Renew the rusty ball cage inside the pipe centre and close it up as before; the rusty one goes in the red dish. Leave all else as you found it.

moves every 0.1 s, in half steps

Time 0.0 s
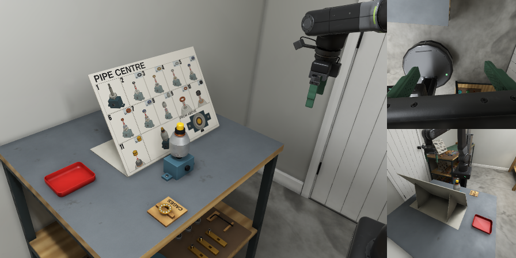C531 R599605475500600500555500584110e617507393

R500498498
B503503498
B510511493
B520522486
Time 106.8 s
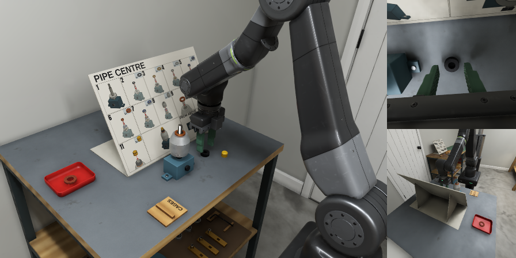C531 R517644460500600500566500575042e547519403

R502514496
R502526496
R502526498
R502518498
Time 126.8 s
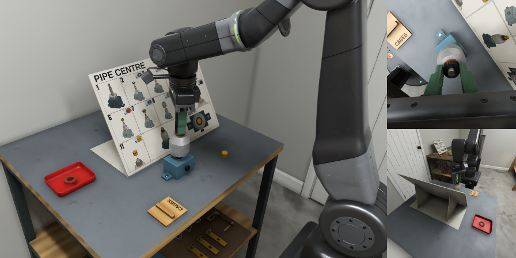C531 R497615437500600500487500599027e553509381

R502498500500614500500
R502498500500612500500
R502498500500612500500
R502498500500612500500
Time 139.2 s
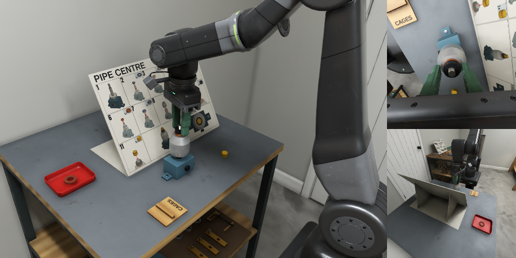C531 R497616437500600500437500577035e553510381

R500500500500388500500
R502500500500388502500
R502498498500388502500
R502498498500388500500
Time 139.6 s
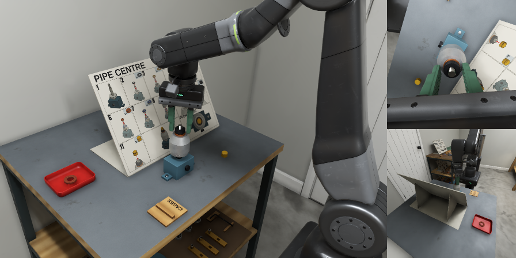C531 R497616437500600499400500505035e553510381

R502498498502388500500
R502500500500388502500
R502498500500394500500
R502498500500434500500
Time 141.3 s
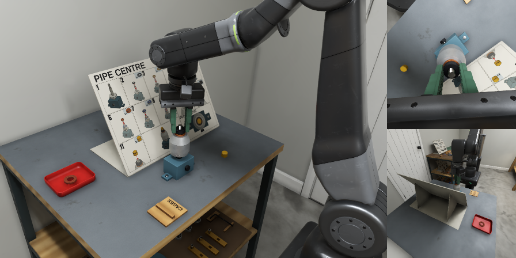C531 R497616437500600499401500488026e553510381

R502498500500612500500
R502498500500612500500
R502498500500612500500
R504498500500612500500
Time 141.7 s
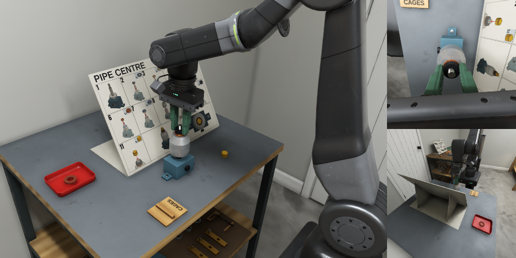C531 R497616437500600500424500565026e553510381

R504498500500612498500
R504498500500612498500
R504498500500612500500
R504498500500612500500
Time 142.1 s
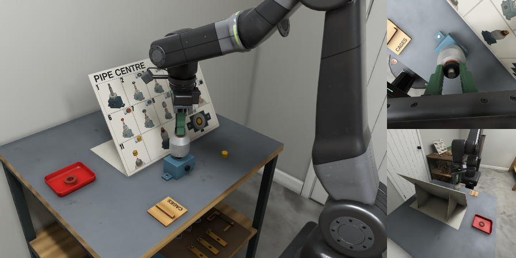C531 R497616437500600500497500600026e553510381

R504498500500612500500
R504498500500612500500
R504498500500612500500
R504498498498612500500
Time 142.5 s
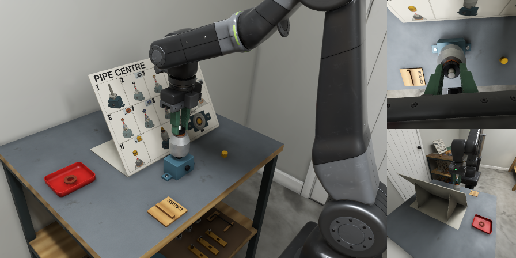C531 R497616438500600500572500569026e553510381

R504498498498612500500
R504498498500612500500
R504498498500614500500
R504498498500608500500
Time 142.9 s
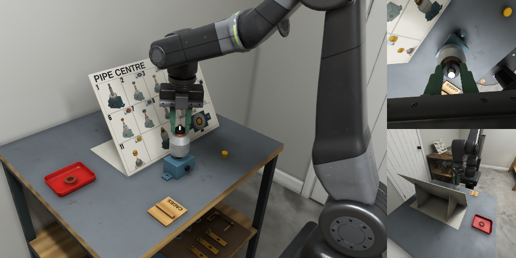C531 R497616437500600500600500495027e553510381

R502498500500570500500
hold
hold
R502500498500502500500
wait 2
R502500498500500500514
hold
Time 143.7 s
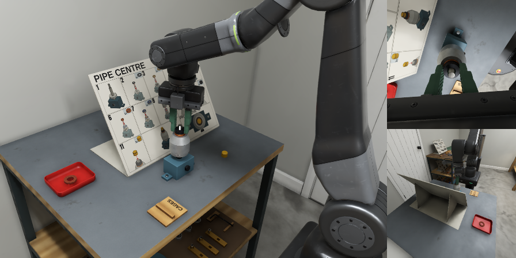C531 R497616438500600500597500475026e553510381

hold
hold
hold
R502498500
R502494500
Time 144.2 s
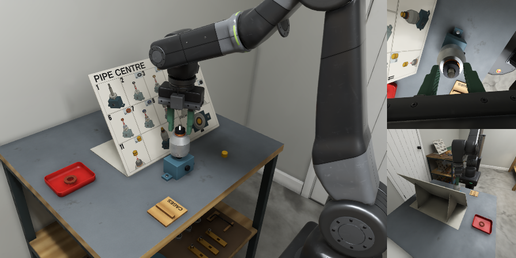C531 R497616437500600500597500475040e553510381

R502472500
R506452502500494500495
R525454513500484500500
R545472526500472500500
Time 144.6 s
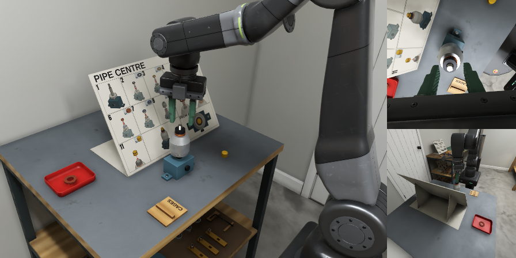C531 R499609439500600500598500480040e557508379

R556496534500466500500
R558518533500462500500
R553536530500460500500
R547544526500460500500
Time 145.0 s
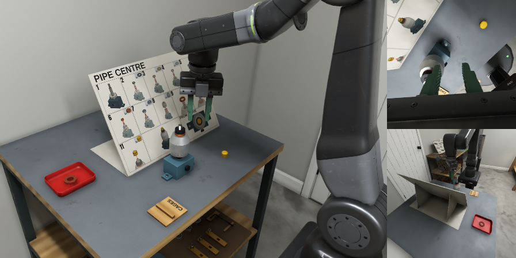C531 R511612446500600500600500508035e560508382

R541548522500462500500
R539550520502462500500
R537550520502460500500
R537550518500460500500
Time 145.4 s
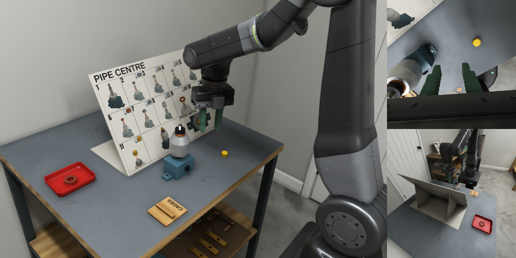C531 R519623451500600500593500536035e558509387

R539552520500462500500
R541554520502462500500
R541556522502460500500
R541556522500462500500
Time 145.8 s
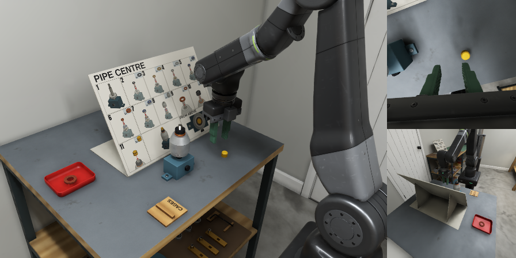C531 R527635455500600500579501562035e556512395

R535550520500470500500
R527540515502478500500
R516522505502488498500
hold
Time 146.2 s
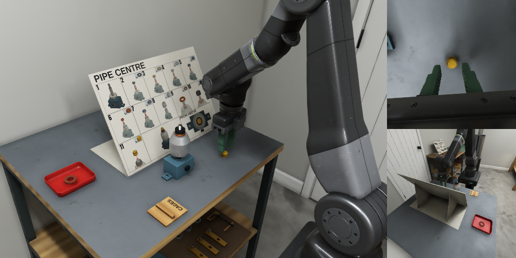C531 R533643459500600500567500574035e555515401

hold
hold
R498514500
R496530500
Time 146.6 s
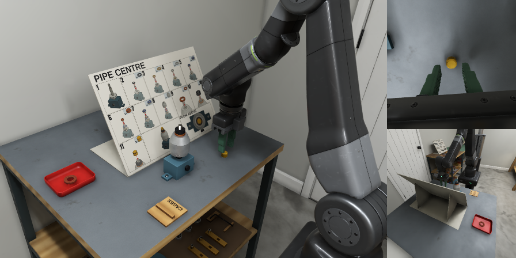C531 R533644459500600500567500574035e554516402

R498532500
R500522500
R502510498500498502500
hold
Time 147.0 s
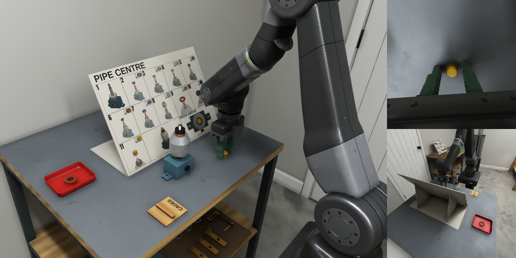C531 R533650459500600500567500575035e552518405

hold
R500498498500500500465
hold
hold
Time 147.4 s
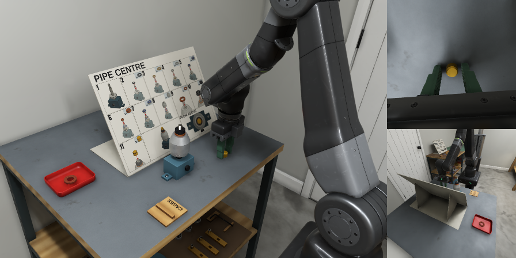C531 R533650459500600500566501575022e552518405

hold
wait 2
R502496498
R502478498
R500456498
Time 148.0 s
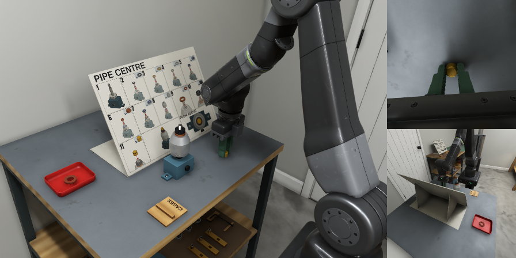C531 R533648459500600500566501575018e553517404

R492432492
R479416485
R461414474
R448422464
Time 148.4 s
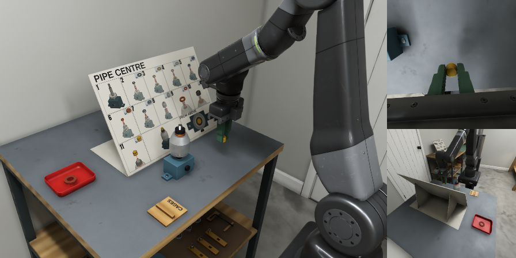C531 R528632456500600500566500575018e558512394

R444422464
R444420466
R440426465
R434436459
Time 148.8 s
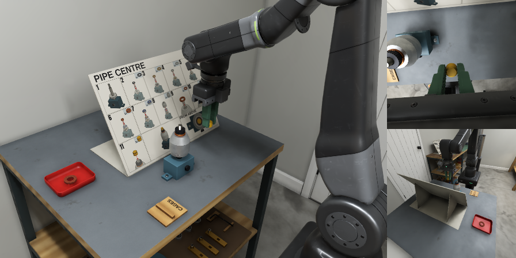C531 R516615449500600500566500575018e560508384

R426452453
R424470451
R436488459
R453498470
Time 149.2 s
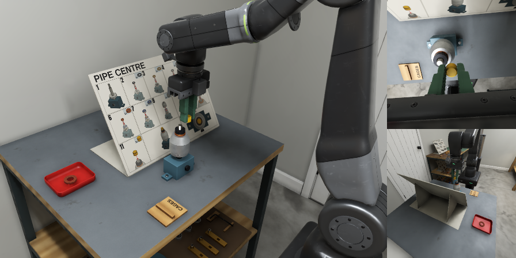C531 R500608439500600500566500575018e557508379

R475500483
hold
hold
hold
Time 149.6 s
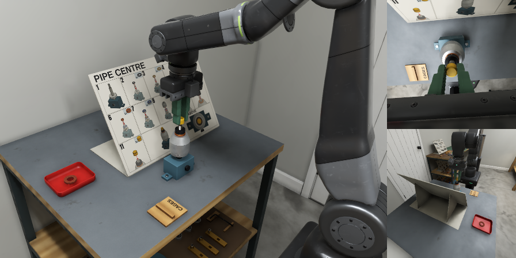C531 R497608437500600500566500575018e556508379

hold
hold
R502508500
R502516502
R500518502
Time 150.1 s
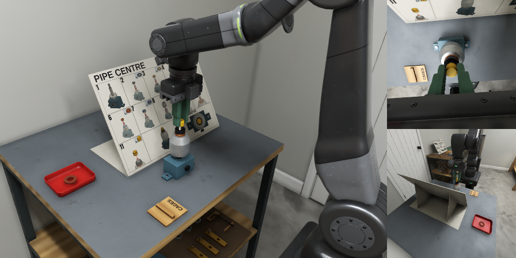C531 R497611438500600500566500575018e555509380

R502516500
R502516498
R502514498
R502508498
R502508500
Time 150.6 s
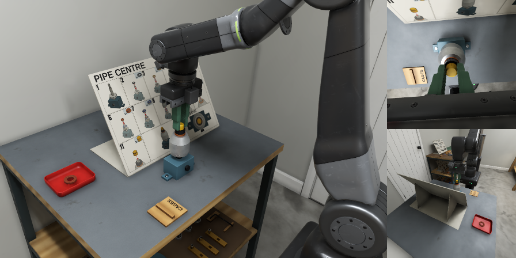C531 R497613437499600500566501575018e554509380

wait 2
R502500500
R502496500
R502494500
R502494500502500500500
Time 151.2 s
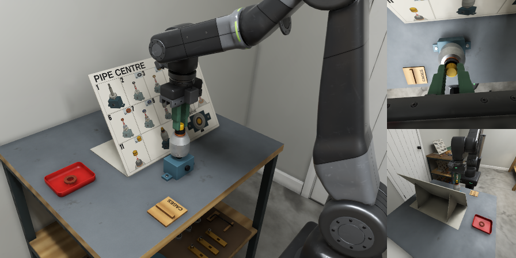C531 R497613437500600499566501575018e554509380

hold
hold
R502494500500500500515
hold
hold
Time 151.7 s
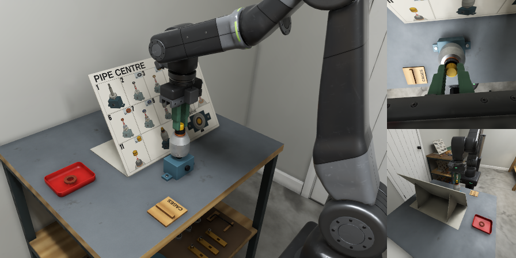C531 R497613438500600500566500575020e554509380

hold
hold
hold
R502488498
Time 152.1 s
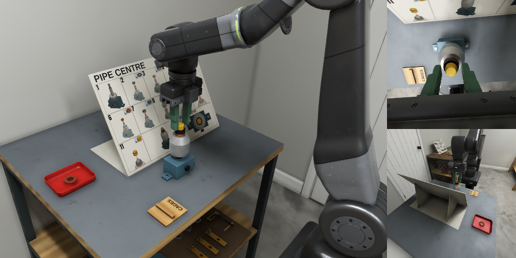C531 R497612438500600500566500575033e554509380

R504466496
R512444489500500500537
R525428477
R539426466
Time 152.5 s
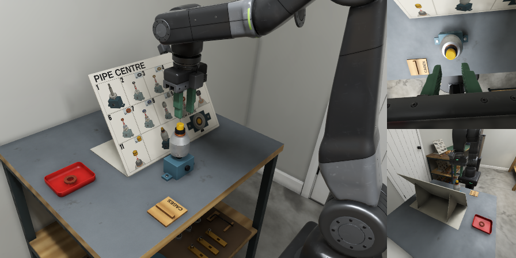C531 R500600434500600500566500575033e560507376

R550434456
R548450456
R540464464
R527480477
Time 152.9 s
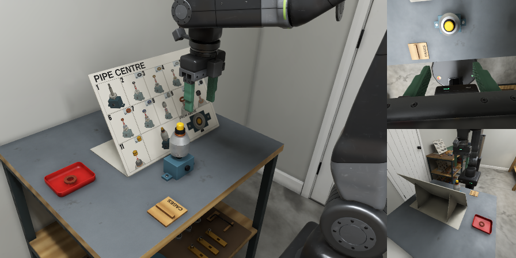C531 R510590426500600500566500575070e574503367

hold
hold
hold
hold
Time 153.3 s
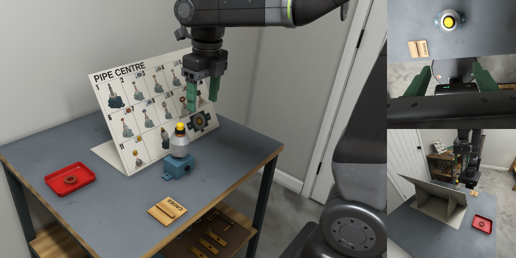C531 R510590426500600500566500575070e575503366

hold
hold
hold
hold
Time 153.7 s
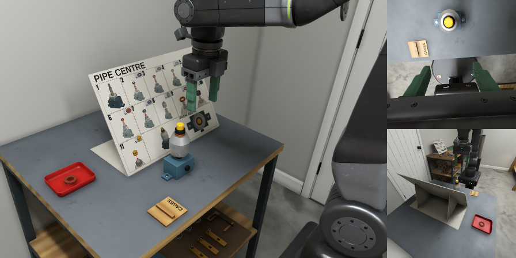C531 R510590426500600500566500575070e575503366

hold
hold
hold
hold
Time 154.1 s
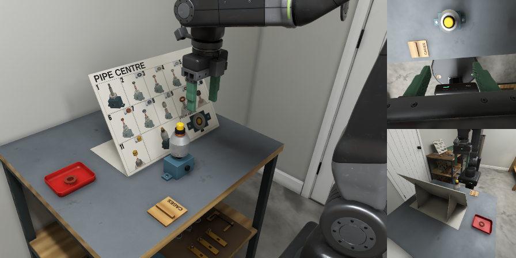C531 R510590426500600500566500575070e575503366

done
